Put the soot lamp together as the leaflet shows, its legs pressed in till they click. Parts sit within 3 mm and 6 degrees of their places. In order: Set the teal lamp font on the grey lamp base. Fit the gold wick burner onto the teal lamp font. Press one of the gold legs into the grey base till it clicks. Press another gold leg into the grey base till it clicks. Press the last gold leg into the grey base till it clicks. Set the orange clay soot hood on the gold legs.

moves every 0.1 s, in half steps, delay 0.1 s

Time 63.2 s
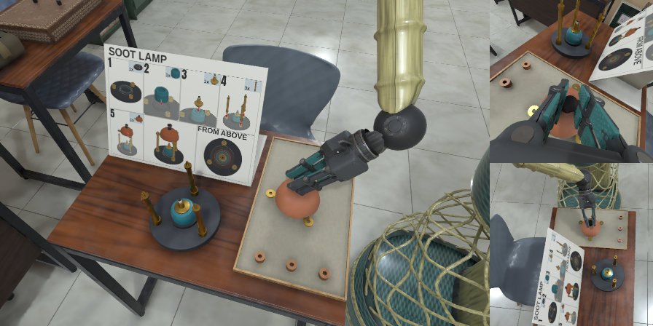C551 R527639351431572497496500600021e574519441

R430432507500476500500
R423436508500474500500
R424436506500474500500
R424436506500474500500e536456501
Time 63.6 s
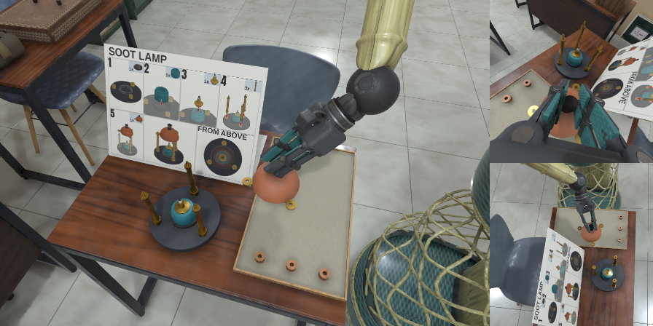C551 R512625352432572485478500598021e584507446

R421438508500474502500e533450484
R421438508500476502500e529444465
R424440506500476500500
R423446500502478500500
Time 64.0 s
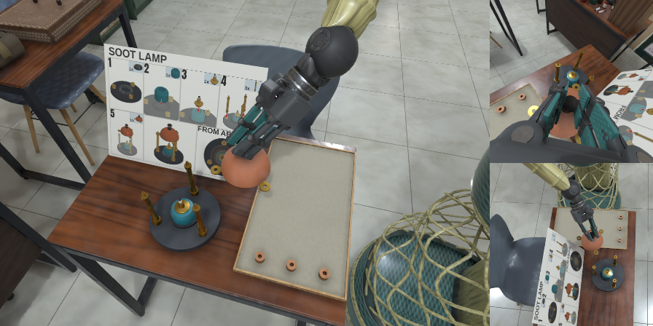C551 R495612353436572472461500592021e592496443

R424458494502482500500
R441476489502490500500
R463494489502496502500
R481502494
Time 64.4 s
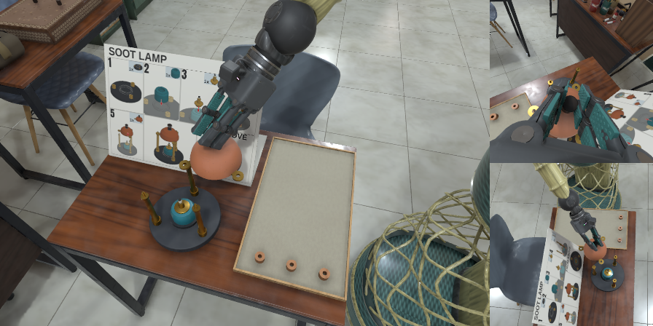C551 R481605352440572466450500587021e594482416

R489504502
hold
R501498494500500500500
hold
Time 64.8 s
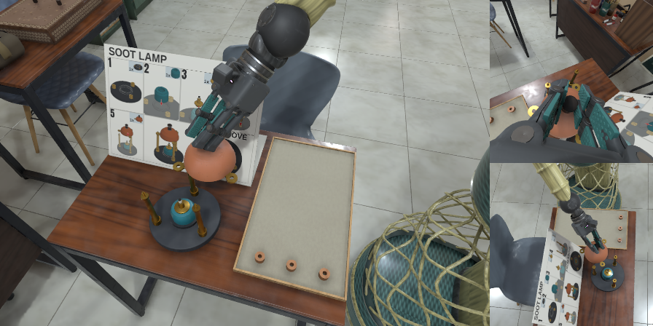C551 R479606351439572466450500587021e592484415

hold
hold
hold
hold
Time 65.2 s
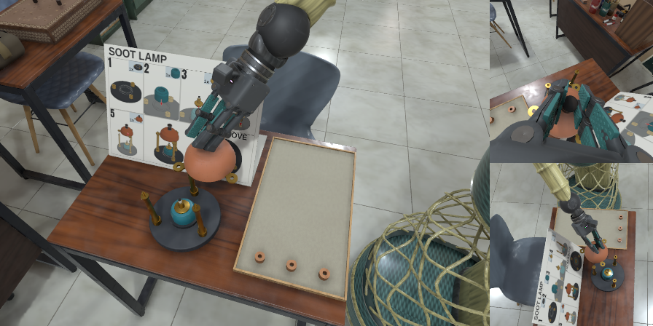C551 R479606351440572465450500587021e592484415

hold
Re498504510
Re496508520
Re497514530
Re494520542
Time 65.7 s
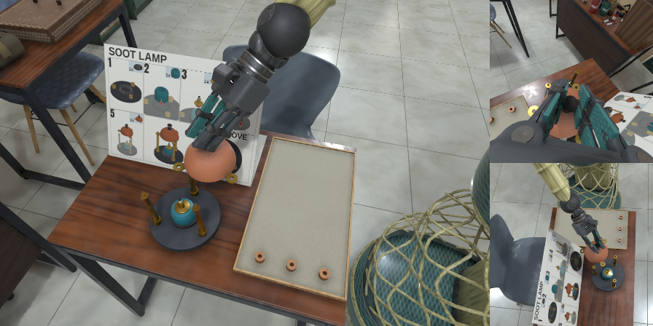C551 R479606351440572465450500587021e592484417

Re490528553
Re488534565
Re487542569
Re489548571
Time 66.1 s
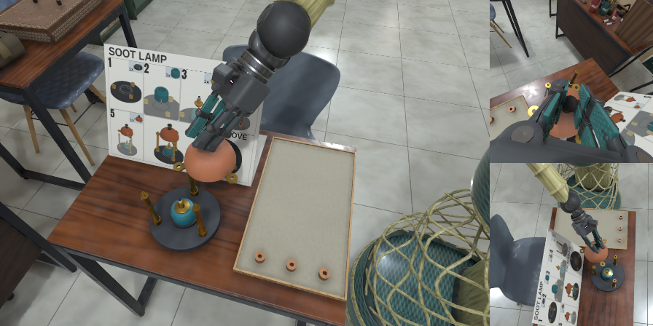C551 R479606351440572466450499587021e590490428

Re487552569
R487500494e482548543
R460506476e467540500
R439510465
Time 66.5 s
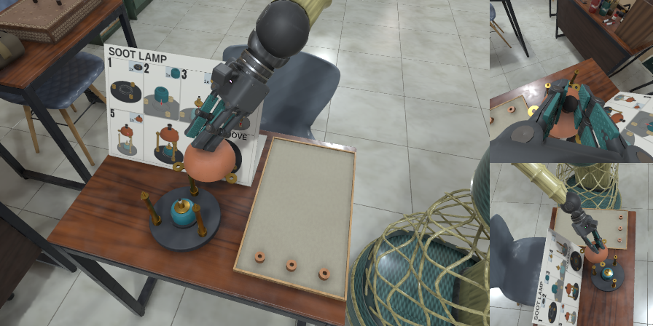C551 R478606351439572466450500587021e587500441

R438512462
R449510470
R459508478
R470508484
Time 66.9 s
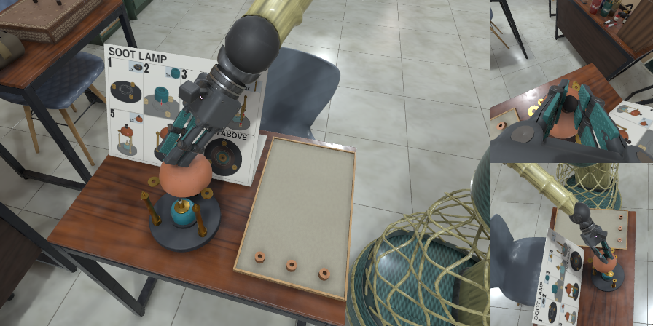C551 R465609343440572465450500587021e578508435

R482510489
R491510494
R498510498
R502510500
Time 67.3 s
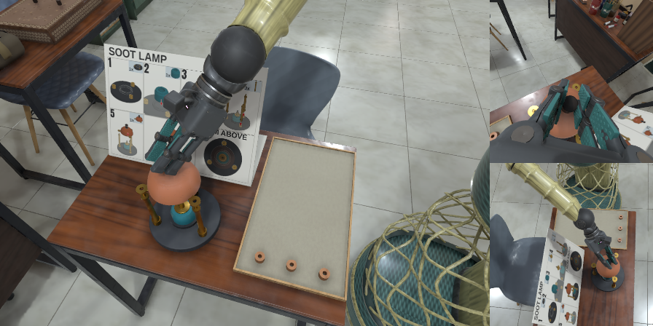C551 R460611341439572465450500587021e574512432

R502514500
R500518500
R500520498
R500514498
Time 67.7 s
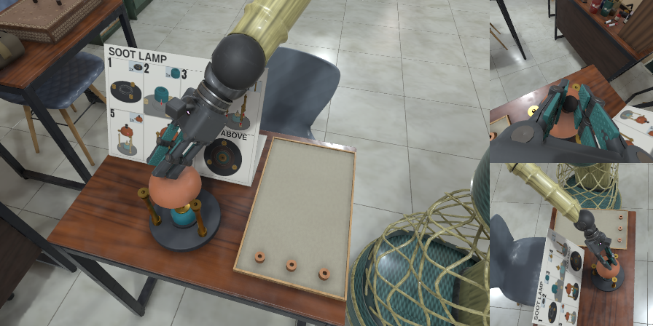C551 R460614341439572465450500587021e573513431

R502506500
hold
hold
R500502500500500498539
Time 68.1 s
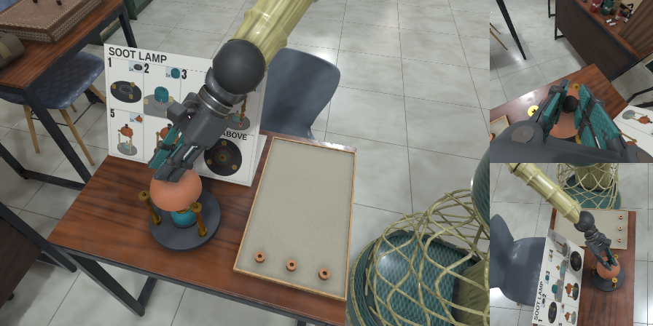C551 R460616341439571465450500587021e573514430

hold
R500502500
hold
hold
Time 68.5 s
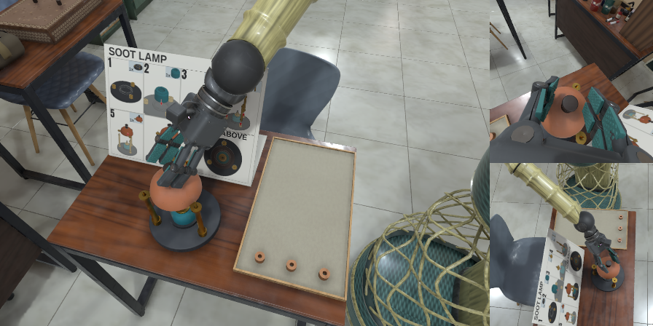C551 R460617341440572465450500587060e573514431

hold
R515472509
R533444518500500500530e536456523
R552432528
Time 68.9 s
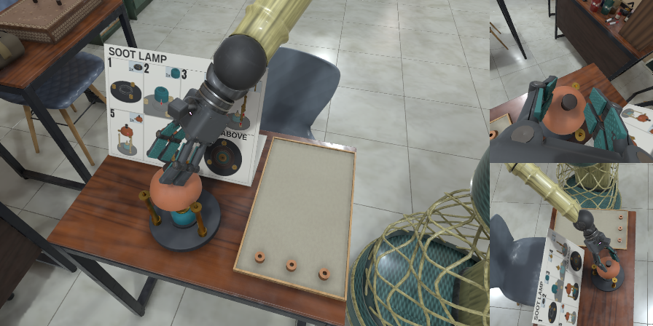C551 R462613342440572465450500587060e574513432

R563438534
R568446537500498500500
R570454539
R563464534
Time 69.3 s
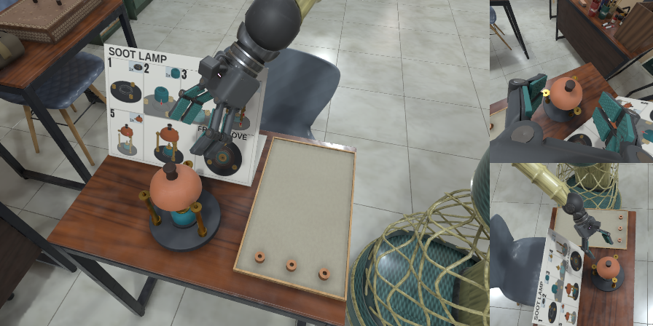C551 R476600350439571465450500586090e586501440

R548476525
R524490513
hold
R500502498
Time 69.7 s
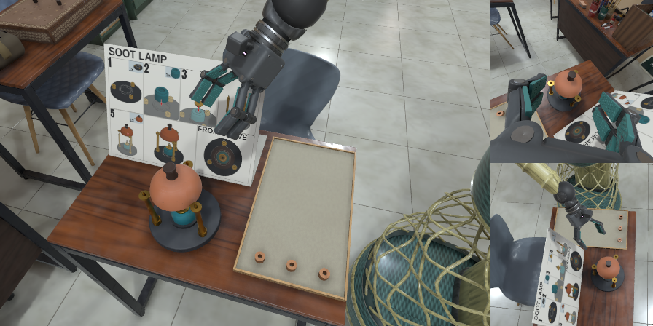C551 R484595355440571465450500586090e596495447

hold
hold
hold
hold
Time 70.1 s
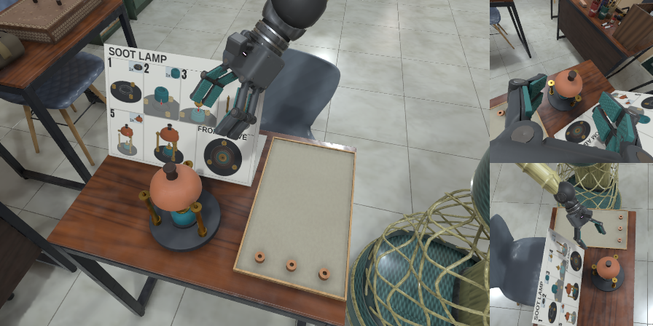C551 R484595355440572465450500586090e596495447

hold
hold
hold
hold
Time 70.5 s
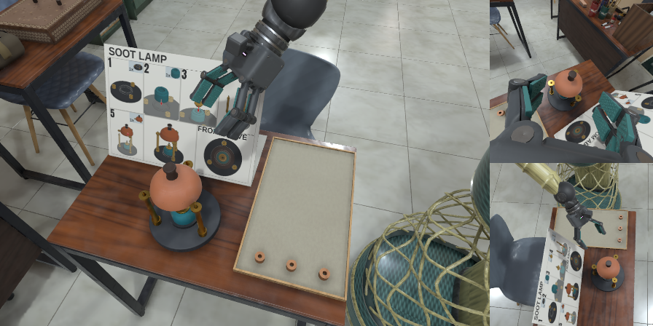C551 R484595355440572465450500586090e596495447

done
